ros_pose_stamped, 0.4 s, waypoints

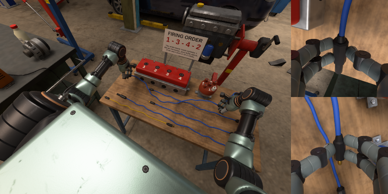R 655 -143 80, 32 17 -93, 95 -6 31, 9, tips 0 -13 144, 12 13 146, -12 13 146. L 537 466 106, 24 3 -97, -93 -28 -24, 14, tips 0 16 144, 12 -15 146, -12 -14 146. Base. Camera 114 41 695, 47 31 -83, 55 -83 0
right_pose: {position: {x: 0.6551, y: -0.1432, z: 0.0802}, orientation: {x: 0.707, y: 0.684, z: 0.176, w: 0.049}}
right_gripper: {position: 0.0093}
right_thumb: {thumb_x: 0.0000, thumb_y: -0.0134, thumb_z: 0.1444}
right_index: {index_x: 0.0115, index_y: 0.0133, index_z: 0.1464}
right_middle: {middle_x: -0.0115, middle_y: 0.0127, middle_z: 0.1461}
left_pose: {position: {x: 0.5372, y: 0.4661, z: 0.1056}, orientation: {x: -0.794, y: 0.595, z: -0.089, w: 0.083}}
left_gripper: {position: 0.0135}
left_thumb: {thumb_x: 0.0000, thumb_y: 0.0164, thumb_z: 0.1445}
left_index: {index_x: 0.0115, index_y: -0.0148, index_z: 0.1464}
left_middle: {middle_x: -0.0115, middle_y: -0.0137, middle_z: 0.1462}
base: {forward: 0.0000, left: 0.0000, turn_left: 0.000}

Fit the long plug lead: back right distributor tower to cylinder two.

right_pose: {position: {x: 0.7008, y: -0.1237, z: 0.1161}, orientation: {x: 0.743, y: 0.545, z: 0.388, w: 0.008}}
right_gripper: {position: 0.0000}
right_thumb: {thumb_x: 0.0000, thumb_y: 0.0212, thumb_z: 0.1210}
right_index: {index_x: 0.0115, index_y: -0.0159, index_z: 0.1301}
right_middle: {middle_x: -0.0115, middle_y: -0.0162, middle_z: 0.1303}
left_pose: {position: {x: 0.5831, y: 0.4123, z: 0.1643}, orientation: {x: -0.813, y: 0.508, z: -0.285, w: -0.021}}
left_gripper: {position: 0.0003}
left_thumb: {thumb_x: 0.0000, thumb_y: -0.0098, thumb_z: 0.1313}
left_index: {index_x: 0.0115, index_y: 0.0082, index_z: 0.1354}
left_middle: {middle_x: -0.0115, middle_y: 0.0083, middle_z: 0.1362}
base: {forward: 0.0000, left: 0.0001, turn_left: 0.000}
